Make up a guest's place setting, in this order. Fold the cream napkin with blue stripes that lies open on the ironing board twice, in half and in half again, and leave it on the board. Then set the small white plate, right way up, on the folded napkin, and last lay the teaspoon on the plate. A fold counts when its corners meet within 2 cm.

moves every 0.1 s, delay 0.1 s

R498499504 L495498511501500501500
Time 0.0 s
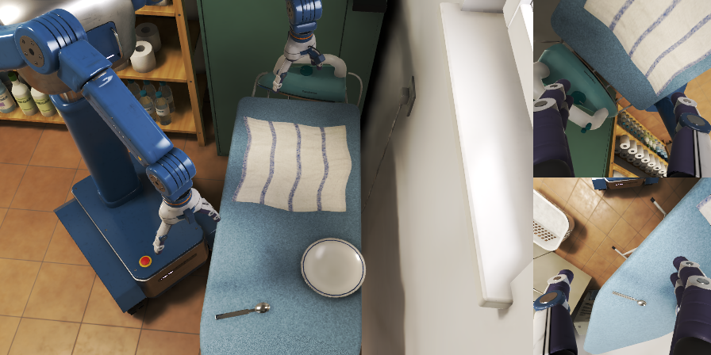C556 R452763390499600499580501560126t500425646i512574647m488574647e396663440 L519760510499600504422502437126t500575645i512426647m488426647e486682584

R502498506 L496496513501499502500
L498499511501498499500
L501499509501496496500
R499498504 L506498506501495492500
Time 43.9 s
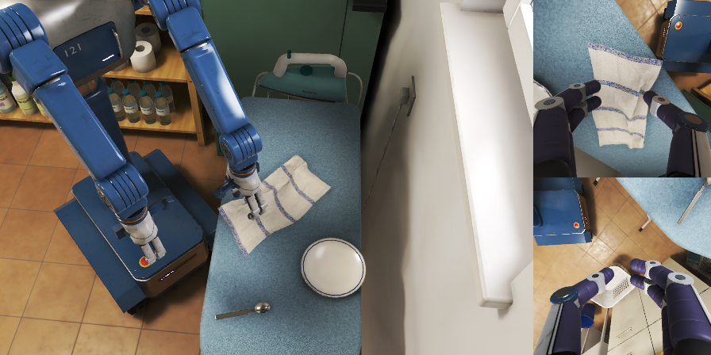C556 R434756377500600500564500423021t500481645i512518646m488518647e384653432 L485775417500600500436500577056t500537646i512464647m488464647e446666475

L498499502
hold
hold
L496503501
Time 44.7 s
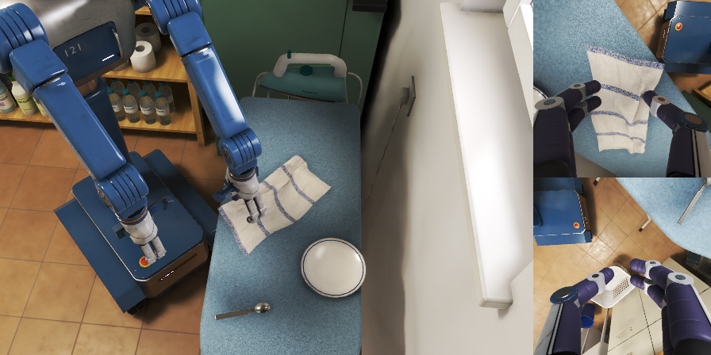C556 R434756377500600500564500423021t500481645i512518646m488518647e384653432 L484780416500600500436500577056t500537646i512464647m488464647e447671473

L491530495499500499500
L492527497
L493522498
L495515500
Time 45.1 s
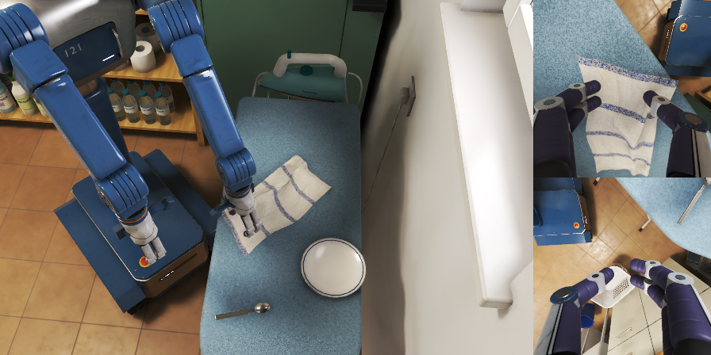C556 R434756377500600500564500423021t500481645i512518646m488518647e384653432 L482793413501600500436501577056t500537646i512464647m488464647e448681470

L496509501499501500500
L497505502
L497503502
hold
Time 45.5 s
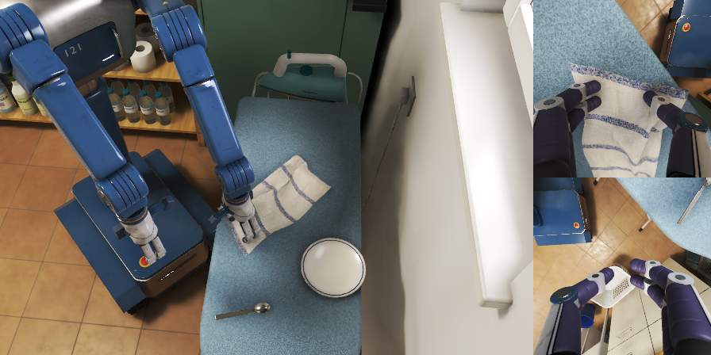C556 R434756377500600500564500423021t500481645i512518646m488518647e384653432 L481797413501600500437501577056t500537646i512464647m488464647e449683470

hold
hold
L499500500
L500500498t500500499
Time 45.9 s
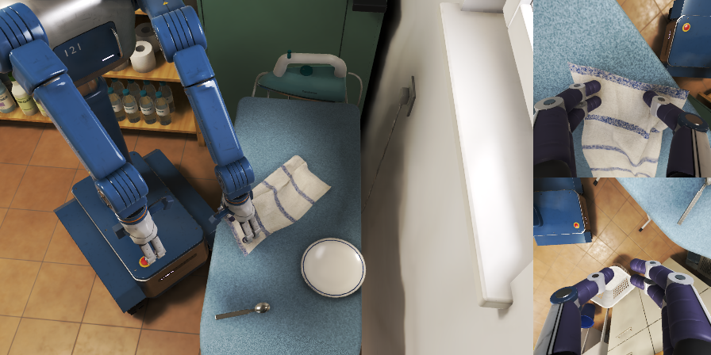C556 R434756377500600500564500423021t500481645i512518646m488518647e384653432 L481798413501600500437501577056t500538646i512465647m488464647e449684470

L502500495t500499499
L503501495t500498499
L502502497500500500500
L500502499t500498500
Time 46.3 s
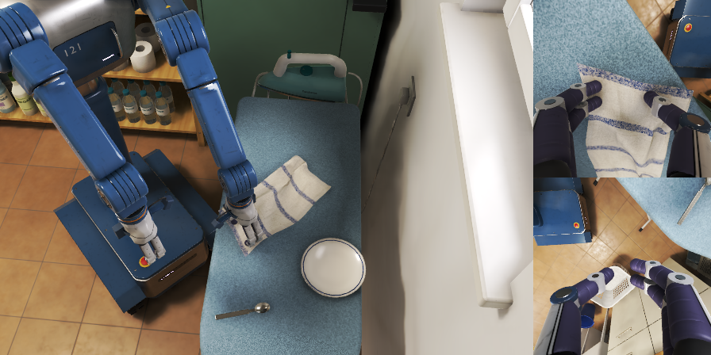C556 R434756377500600500564500423021t500481645i512518646m488518647e384653432 L483798410501600499437501577055t500537645i512466646m488465646e450686470

L498502502i500498500
L497501504
L496496505m500498500
L496491504
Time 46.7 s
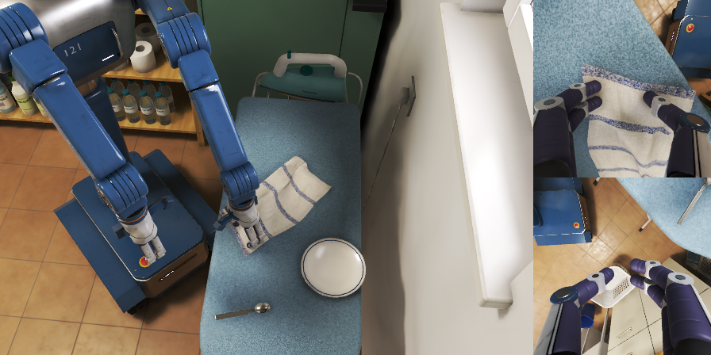C556 R434756377500600500564500423021t500481645i512518646m488518647e384653432 L484797409501600499436501577054t500536645i512465646m488465647e451687470

L496492504m500499500
Lt500501500
hold
hold
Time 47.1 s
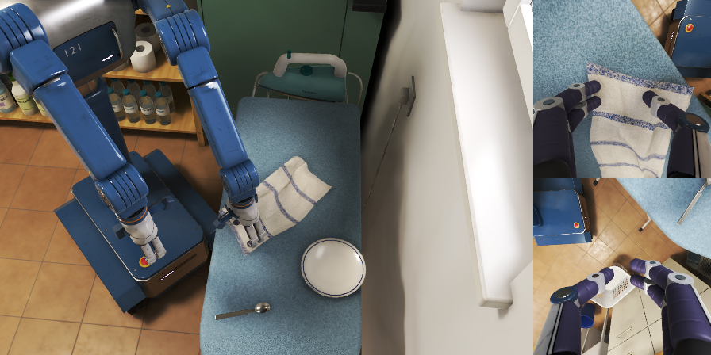C556 R434756377500600500564500423021t500481645i512518646m488518647e384653432 L484795409501600499436501577055t500536645i512464646m488464647e450685470

L497496505500498501500t500507500i500494500m500494500
L498491506500496501500t500510500i500490500m500491500
L499484508500492500500m500491500
L501479511500488500500
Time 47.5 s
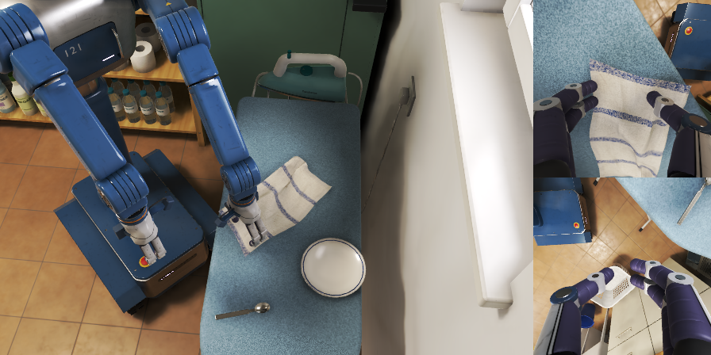C556 R434756377500600500564500423021t500481645i512518646m488518647e384653432 L485791410501600499431502573071t500544645i512457646m488457647e450682470

L502478514500483501500
L504480516500479501500
L506484516500475501500
L507488516500473500500
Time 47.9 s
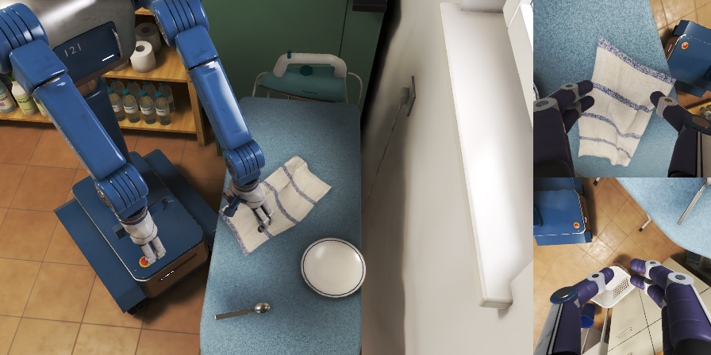C556 R434756377500600500564500423021t500481645i512518646m488518647e384653432 L488783415501600499413501548075t500546645i512455646m488455647e451673474

L507490517500473500500
L506492518500473501500
L507492518500472501500
L508492518500472500500
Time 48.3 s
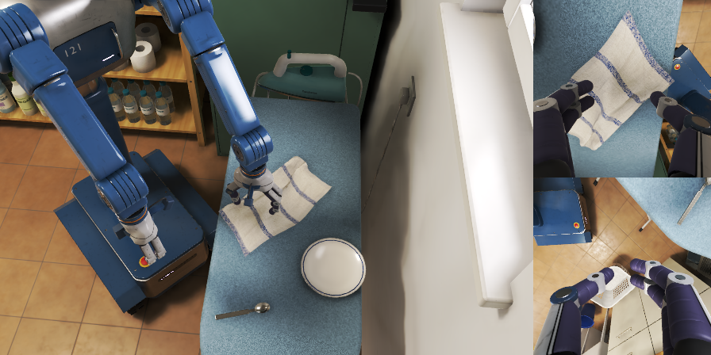C556 R434756377500600500564500423021t500481645i512518646m488518647e384653432 L491781422500600499401501513075t500546645i512455646m488455647e452669476

L507492518500473500500
L507492518500472500500
L507492518501472500500
L507493517501473501500
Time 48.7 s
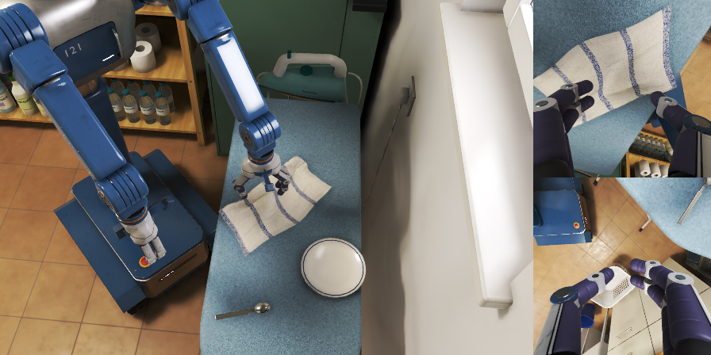C556 R434756377500600500564500423021t500481645i512518646m488518647e384653432 L496778429501600500404500472075t500546645i512455646m488455647e455664481

L507493515500476501500
L505495513500480500500
L503495510500485499500
L501496507500490500500
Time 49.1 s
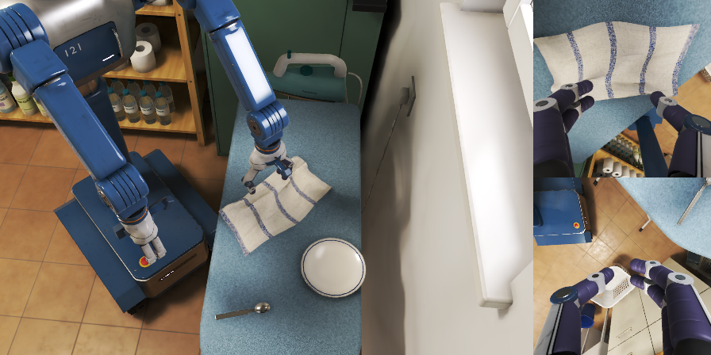C556 R434756377500600500564500423021t500481645i512518646m488518647e384653432 L499775435500600500420500440075t500546645i512455646m488455647e459660485

L500498504
L499499502500499500500
hold
hold
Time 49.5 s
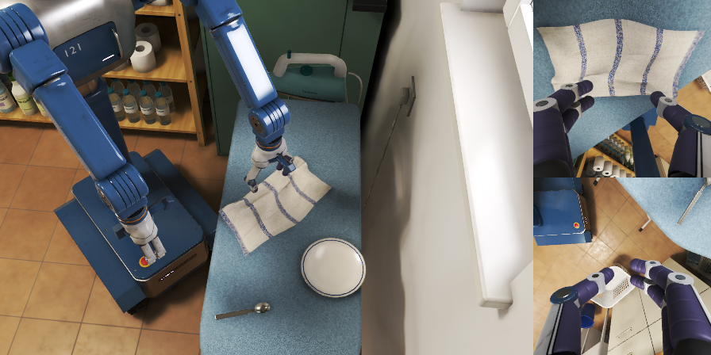C556 R434756377500600500564500423021t500481645i512518646m488518647e384653432 L500775435500600500423500436075t500546645i512455646m488455647e459660486

hold
hold
L497502502
L496507503
L494513505
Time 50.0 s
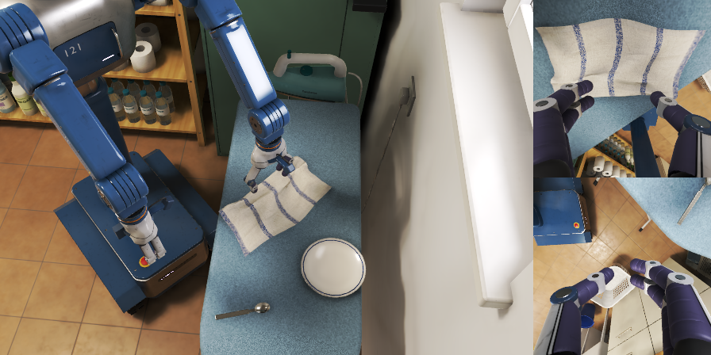C556 R434756377500600500564500423021t500481645i512518646m488518647e384653432 L499776436500600500423500436075t500546645i512455646m488455647e459661486

L492518507
L490523507500500499500
L489527507
L490527507
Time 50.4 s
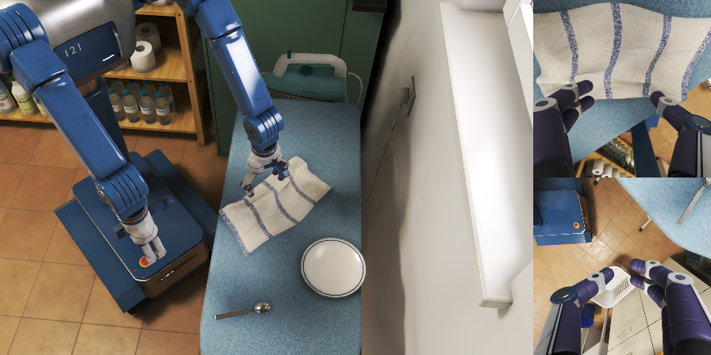C556 R434756377500600500564500423021t500481645i512518646m488518647e384653432 L496787438501600501423501436075t500546645i512455646m488455647e459665483

L492523506
L494518505500500500500
L495515504
L497510502
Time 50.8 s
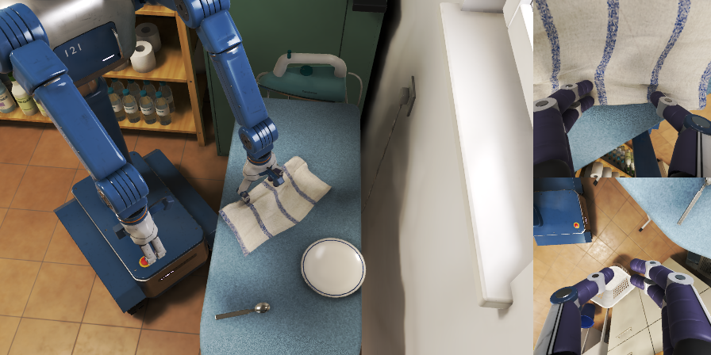C556 R434756377500600500564500423021t500481645i512518646m488518647e384653432 L494795440500600501423501436075t500546645i512455646m488455647e460669481

L498507501
L499504501
L499503502
hold
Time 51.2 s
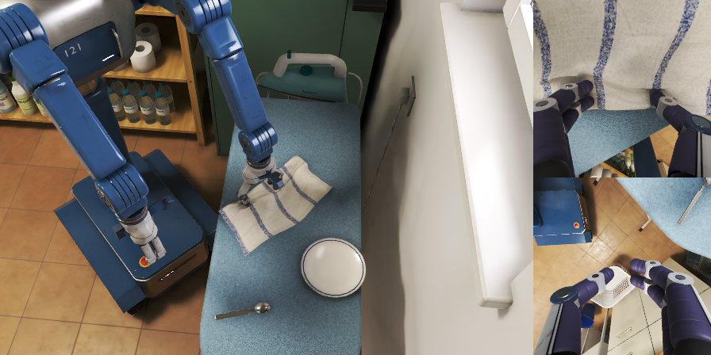C556 R434756377500600500564500423021t500481645i512518646m488518647e384653432 L494798440501600501423501436075t500547645i512455646m488455646e461672480

hold
Lt500500501
L498501501i500499501
Lt500493501i500506501m500506501
Lt500488500i500512500m500512500
hold
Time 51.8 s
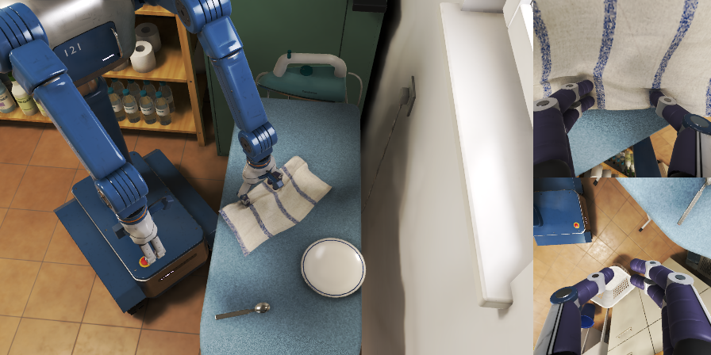C556 R434756377500600500564500423021t500481645i512518646m488518647e384653432 L494798440501600501423501436069t500543646i512458647m488458647e461672480

Lt500488500i500512500m500512500
Lt500488500i500512500m500512500
Lt500488500i500512500m500512500
Lt500487500i500512500m500512500
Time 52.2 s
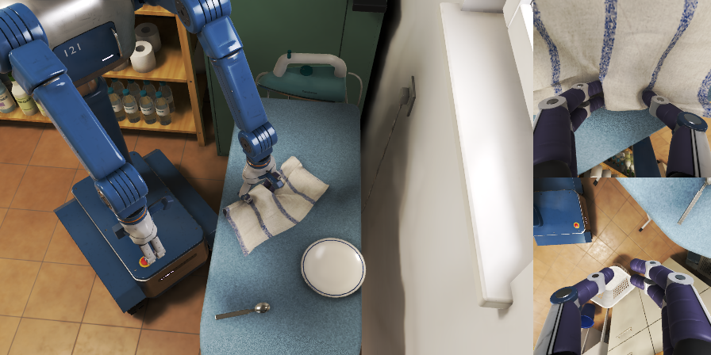C556 R434756377500600500564500423021t500481645i512518646m488518647e384653432 L494798439500600500423501436047t500534646i512470647m488470647e461672480

Lt500498500i500505500m500505500
Lt500494498i500504499m500504499
Lt500489497i500507498m500507498
Lt500486496i500508497m500509497
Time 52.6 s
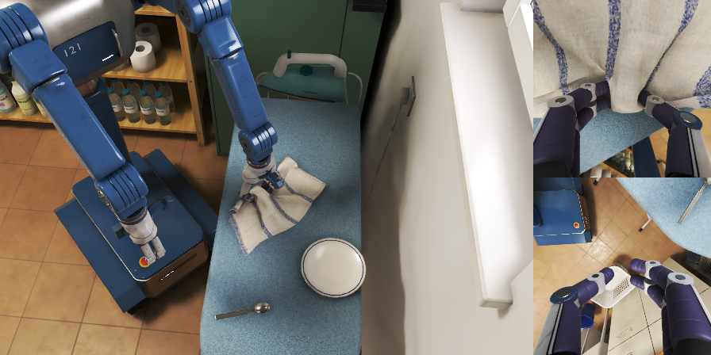C556 R434756377500600500564500423021t500481645i512518646m488518647e384653432 L494798440500600500423501436031t500526645i512479646m488478646e461672480

Li500507498
Lt500493499i500505499m500506499
Lt500496500i500504500m500504500
Lt500497500i500504500m500504500
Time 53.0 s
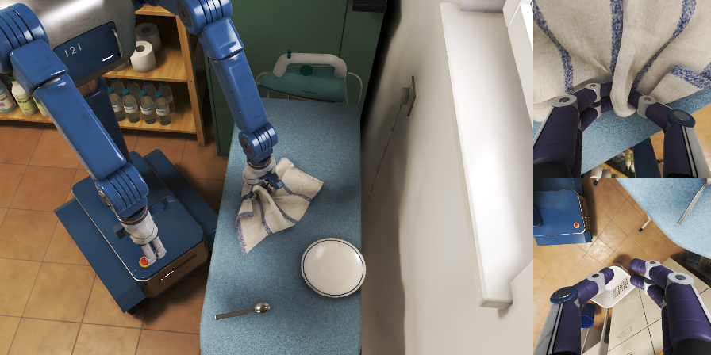C556 R434756377500600500564500423021t500481645i512518646m488518647e384653432 L494798440501600501423501436013t500515642i512485644m488485644e461672480

Lt500496500i500504500m500504500
Lt500496499i500504499m500505499
Li500504500
L498497501t500501500i500499500m500499500
L498493501t500512502i500488502m500488502
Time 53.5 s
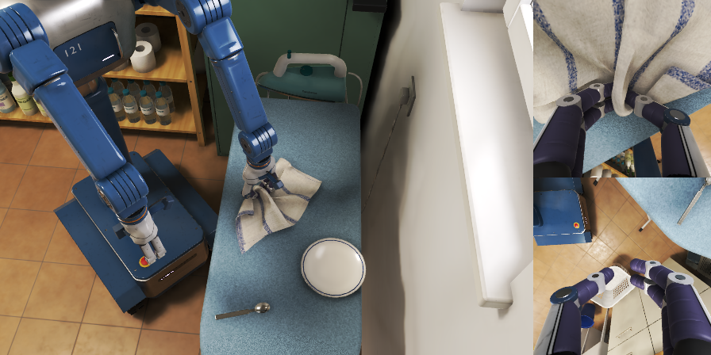C556 R434756377500600500564500423021t500481645i512518646m488518647e384653432 L494798440501600501423501436004t500511642i512490644m488490644e461672480

L499489501t500521504i500479503m500479503
L499486502t500521503i500479502m500480502
L498483502m500486501
L498480501
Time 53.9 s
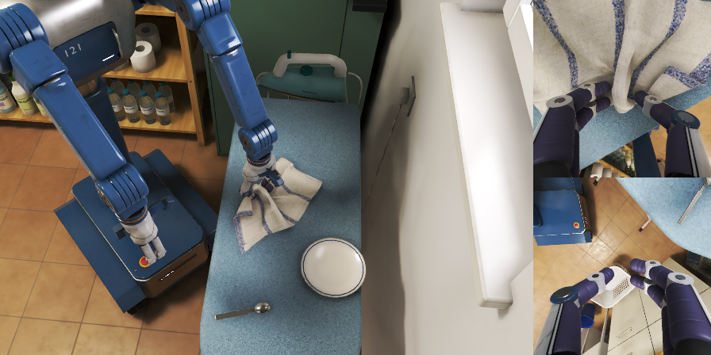C556 R434756377500600500564500423021t500481645i512518646m488518647e384653432 L494794440501600501423501436037t500528645i512474647m488474646e460669481

L500483499
L502488497
L505489493
L508486490
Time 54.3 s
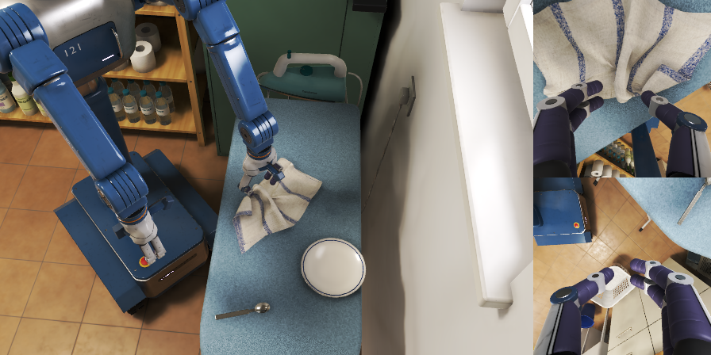C556 R434756377500600500564500423021t500481645i512518646m488518647e384653432 L495787439501600501423501436050t500534645i512467647m488467647e459665482

L509483488500500499500
L509482488
L507485490
L504489494
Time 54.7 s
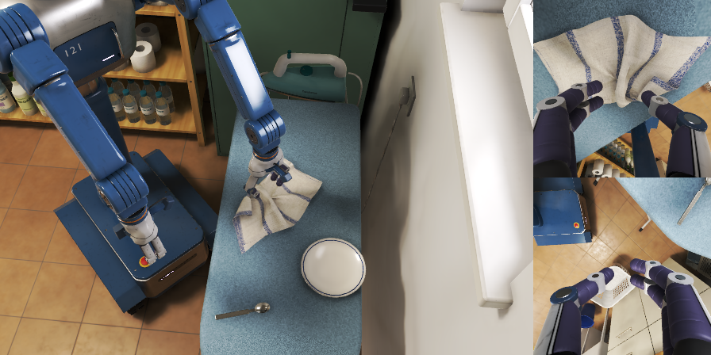C556 R434756377500600500564500423021t500481645i512518646m488518647e384653432 L499781433501600501423502436050t500534645i512467647m488467647e459665483

L502494498
hold
hold
hold
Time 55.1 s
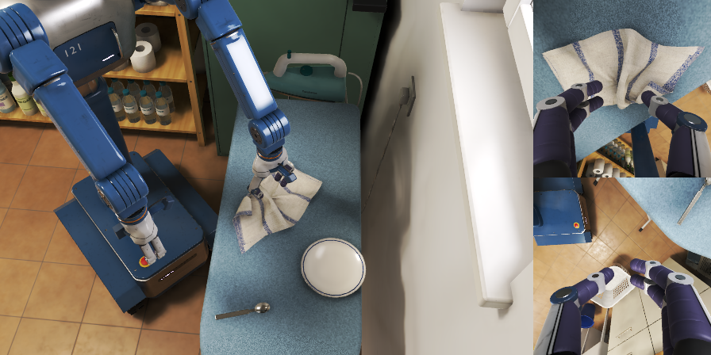C556 R434756377500600500564500423021t500481645i512518646m488518647e384653432 L501779432501600501423502436050t500534645i512467647m488467647e459665483

hold
hold
L497499501
hold
L498499501
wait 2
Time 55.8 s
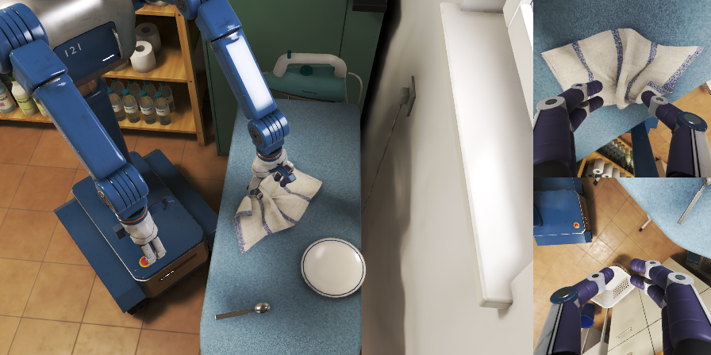C556 R434756377500600500564500423021t500481645i512518646m488518647e384653432 L500779431501600501423502436050t500534645i512467647m488467647e459665483

L498503502t500499500m500501500
L497508502t500492498i500506499m500506499
L497514502t500496500i500504500m500504500
L497518502t500490498i500508499m500508499
L497522502t500501501i500500501m500500501
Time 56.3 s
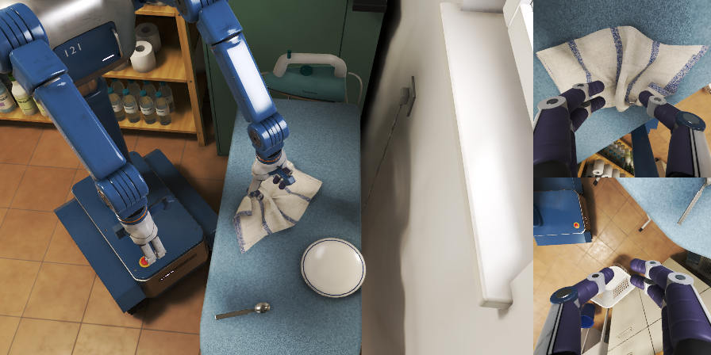C556 R434756377500600500564500423021t500481645i512518646m488518647e384653432 L500784432501600501423502436042t500529645i512471646m488471646e460669481

L497523502500500500500i500500501
L496522503
L497518503m500499500
L498512502
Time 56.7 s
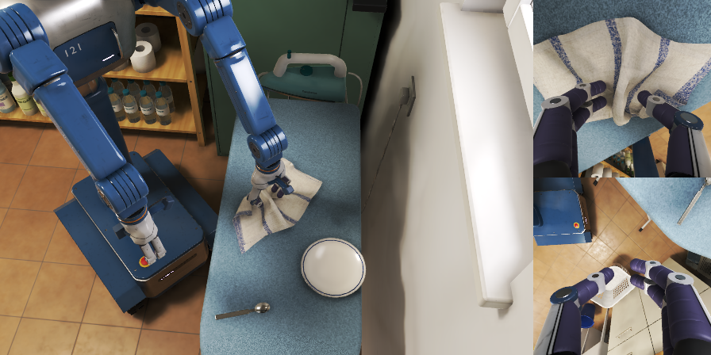C556 R434756377500600500564500423021t500481645i512518646m488518647e384653432 L499794432501600502423502436042t500530645i512471647m488471647e462675479

L498508502
L498505502
L498502502
hold
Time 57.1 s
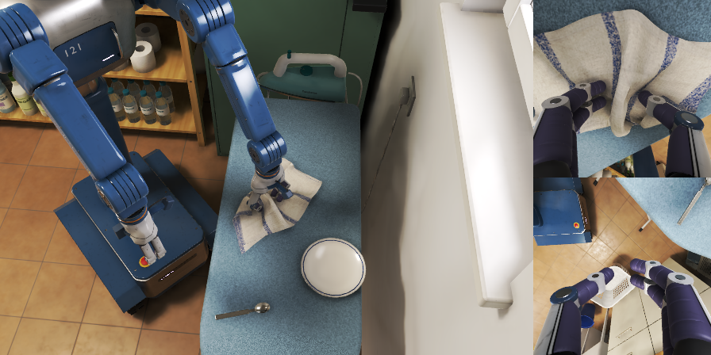C556 R434756377500600500564500423021t500481645i512518646m488518647e384653432 L499797432501600502423502436042t500530645i512471647m488471647e462678479

hold
Lt500495500i500506500m500505500
hold
Lt500495500i500506500m500505500
Lt500495500i500506500m500505500
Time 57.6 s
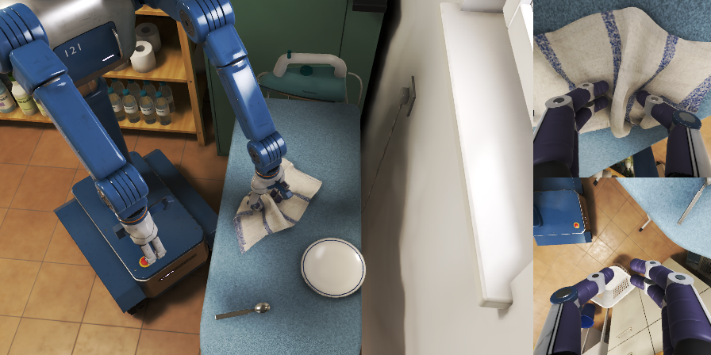C556 R434756377500600500564500423021t500481645i512518646m488518647e384653432 L499797432501600501423502436034t500527645i512476647m488475647e462678479

Lt500495500i500506500m500505500
Lt500495500i500506500m500505500
Lt500495500i500506500m500505500
Lt500495500i500506499m500505500
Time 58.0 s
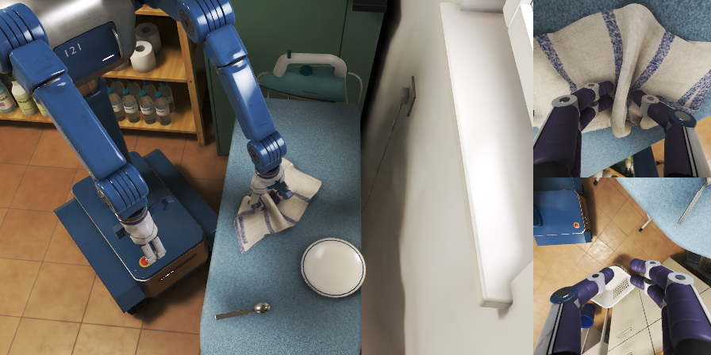C556 R434756377500600500564500423021t500481645i512518646m488518647e384653432 L499797432501600501423502436022t500521645i512483647m488481647e462678479

Lt500495500i500506499m500505500
L498500501t500495500i500506500m500505500
Lt500495500i500505500m500506500
Lt500495500i500505500m500506500
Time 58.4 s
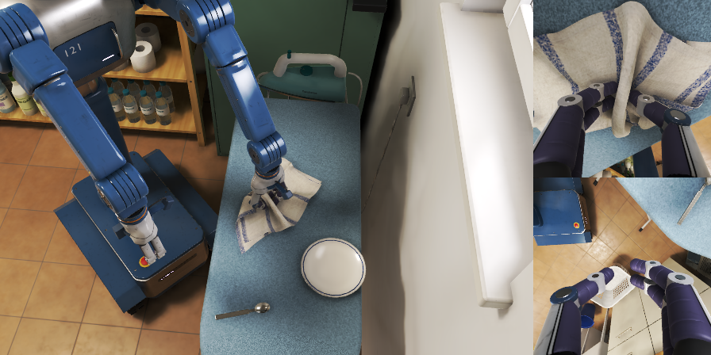C556 R434756377500600500564500423021t500481645i512518646m488518647e384653432 L499797432501600501423502436012t500516645i512488647m488486647e462678479

Lt500495500i500506500m500506500
Lt500495500i500505500m500506500
Lt500495500i500505500m500506500
Lt500495500i500506500m500506500
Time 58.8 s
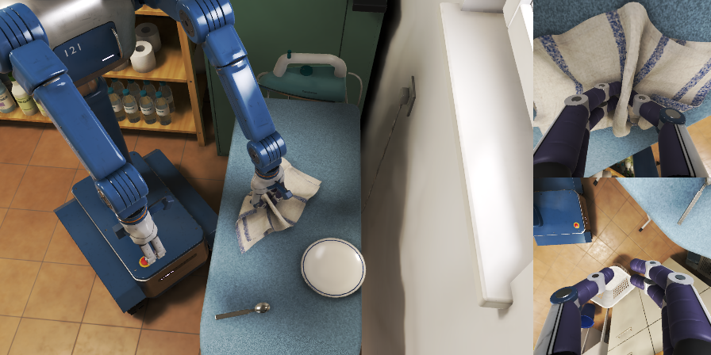C556 R434756377500600500564500423021t500481645i512518646m488518647e384653432 L499797432501600501423502436001t500511646i512494647m488491647e462678479

Lt500495500i500506500m500507500
Lt500494499m500507499
Lt500495498i500504498m500505498
Lt500490496i500508496m500508496
Lt500486494i500511495m500511495
Lt500486493i500512494m500512494
hold
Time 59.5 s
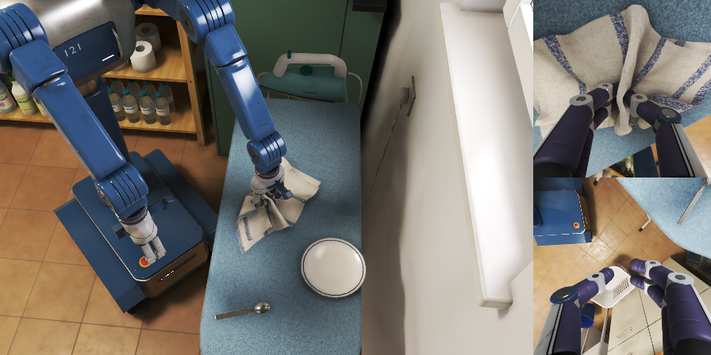C556 R434756377500600500564500423021t500481645i512518646m488518647e384653432 L499797432501600501423502436000t500508646i512497647m488495648e462678479

hold
L499502502
L498503502
L498503502t500486494i500511495
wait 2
Lt500490495i500507496m500507496
Lt500507499i500490500m500490500
L498503502500499500500t500525500i500475500m500478500
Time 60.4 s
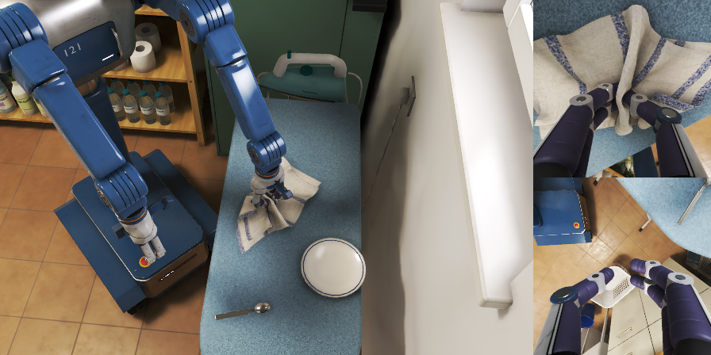C556 R434756377500600500564500423021t500481645i512518646m488518647e384653432 L499797432501600501423502436000t500508646i512497647m488495647e463678479

Lt500531500i500470500m500472500
L498502501500499500500t500533500i500470500m500469500
L498502501500498500500t500527499i500470498m500470498
Lt500521498i500476497m500476497
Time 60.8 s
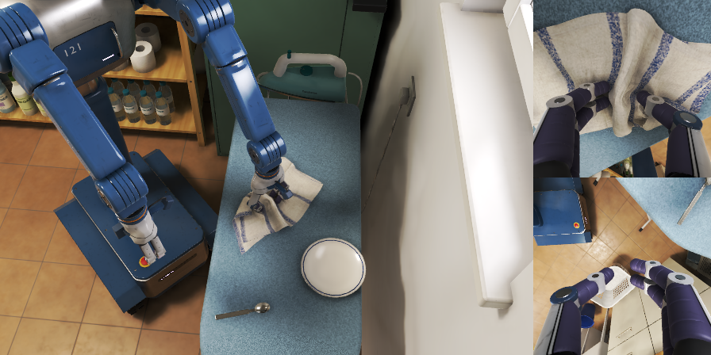C556 R434756377500600500564500423021t500481645i512518646m488518647e384653432 L499798432501600501424502435051t500536645i512469647m488468647e462678479

L498502501t500514499i500482497m500483497
L498501501500499500500t500503500i500498500m500498500
Lt500482500i500516501m500516501
L497500501500499500500t500468496i500528499m500528499
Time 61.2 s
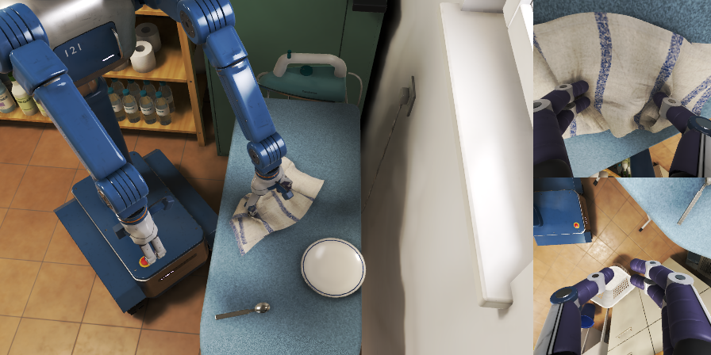C556 R434756377500600500564500423021t500481645i512518646m488518647e384653432 L499798432501600501425501434082t500549644i512451645m488451645e463678479

L498500501501499500500t500462493i500531497m500530497
L499501501501498499500t500472493i500524496m500523496
Lt500486498i500515498m500515498
L497499501500499500500t500498502i500506500m500506500
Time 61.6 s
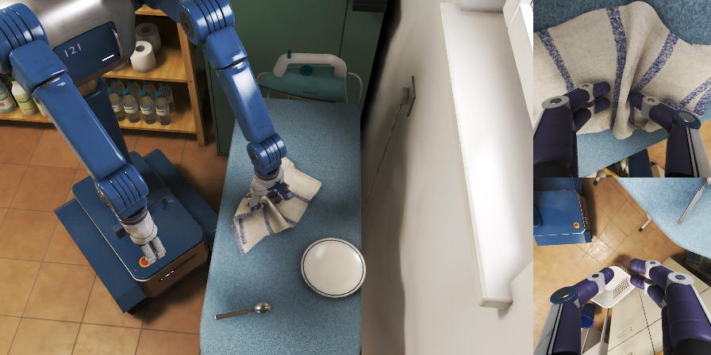C556 R434756377500600500564500423021t500481645i512518646m488518647e384653432 L499799432501600502427502432013t500512638i512483643m488482642e462679478

Lt500504504i500501502m500501502
L497498502499499500500t500505505i500499503m500498503
L498499502t500505503i500498502
L499499501500499500500t500504503i500498502
